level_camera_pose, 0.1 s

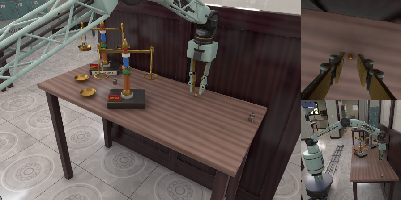R 250 552 1084, 0 100 1, 83 0 -55, 35. Base. Camera 1365, 1 50 86, 100 -2 0
R563638521500600501583500445035 B500500500

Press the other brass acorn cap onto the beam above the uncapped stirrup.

R562643521500600500583500445035
